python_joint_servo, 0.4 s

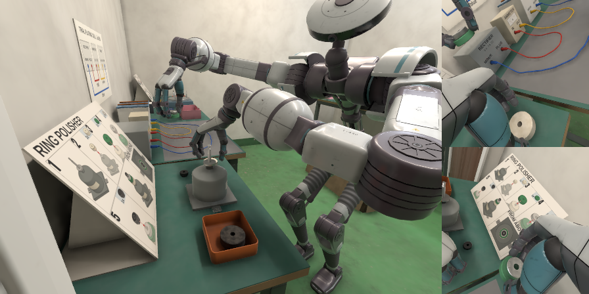R joints 151 72 -103 117 -92 61 -158, 699 -300 203, -1 0 -100, 90 44 -1, 43, tips 22 24 153, 34 88 155, 9 88 154. L joints 112 24 -81 119 57 -70 41, 600 -173 48, 0 -1 -100, -58 82 0, 66, tips 22 -15 153, 30 -101 155, 6 -101 154. Torso joints 281. Camera 956 474 373, -49 -79 -37, -85 53 1
right.servo_j([2.627, 1.249, -1.805, 2.039, -1.598, 1.061, -2.763])
right.gripper.move(0.043)
right.move_thumb(0.022, 0.024, 0.153)
right.move_index(0.034, 0.088, 0.155)
right.move_middle(0.009, 0.088, 0.154)
left.servo_j([1.959, 0.417, -1.410, 2.071, 0.998, -1.219, 0.713])
left.gripper.move(0.066)
left.move_thumb(0.022, -0.015, 0.153)
left.move_index(0.030, -0.101, 0.155)
left.move_middle(0.006, -0.101, 0.154)
torso.move(0.281)

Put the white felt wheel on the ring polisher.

right.gripper.move(0.028)
right.move_thumb(0.023, 0.039, 0.150)
right.move_index(0.033, 0.079, 0.153)
right.move_middle(0.009, 0.082, 0.152)
left.servo_j([1.939, 0.419, -1.438, 2.065, 0.965, -1.194, 0.716])
left.move_thumb(0.022, -0.014, 0.153)
